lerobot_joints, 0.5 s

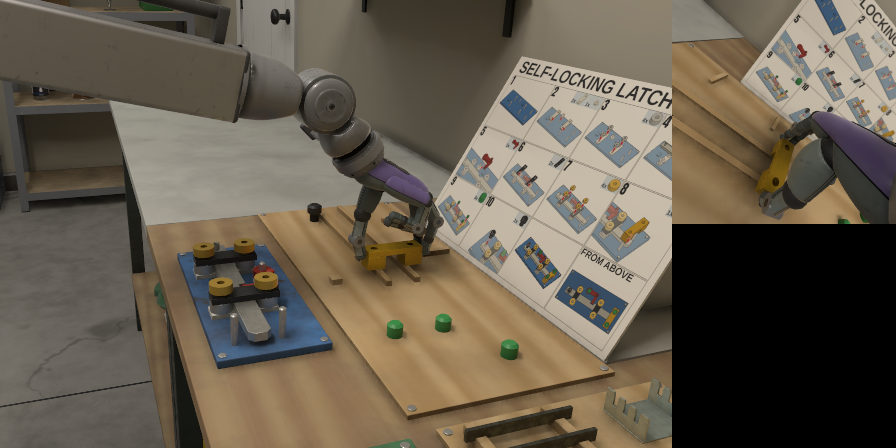R joints -64 77 254 0 -40 1, 403 751 33, 0 0 -100, 45 89 0, 74, tips 14 1 122, 24 90 123, 6 90 123, -8 29 71, -16 30 61. Torso joints 705. Base. Camera 919 89 376, -64 68 -35, 72 69 3
{"j1.pos": -63.8, "j2.pos": 77.2, "j3.pos": 254.0, "j4.pos": -0.4, "j5.pos": -40.0, "j6.pos": 0.7, "grip.pos": 79, "thumb_x.pos": 14.4, "thumb_y.pos": 1.2, "thumb_z.pos": 122.3, "index_x.pos": 24.4, "index_y.pos": 89.8, "index_z.pos": 122.7, "middle_x.pos": 6.4, "middle_y.pos": 89.9, "middle_z.pos": 123.1, "ring_x.pos": -8.0, "ring_y.pos": 28.9, "ring_z.pos": 70.7, "little_x.pos": -16.2, "little_y.pos": 30.3, "little_z.pos": 61.1, "t1.pos": 704.7, "forward.pos": 0.0, "left.pos": 0.0, "turn_left.pos": 0.0}

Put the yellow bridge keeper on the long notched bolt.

{"j1.pos": -61.9, "j2.pos": 80.4, "j3.pos": 209.8, "j4.pos": 1.3, "j5.pos": -43.2, "j6.pos": -2.0, "grip.pos": 63, "thumb_x.pos": 16.3, "thumb_y.pos": 18.2, "thumb_z.pos": 122.1, "index_x.pos": 23.6, "index_y.pos": 79.0, "index_z.pos": 123.6, "middle_x.pos": 6.3, "middle_y.pos": 85.0, "middle_z.pos": 122.9, "ring_x.pos": -8.0, "ring_y.pos": 27.6, "ring_z.pos": 65.6, "little_x.pos": -16.4, "little_y.pos": 30.8, "little_z.pos": 57.3, "t1.pos": 704.8, "forward.pos": 0.1, "left.pos": 0.0, "turn_left.pos": 0.0}
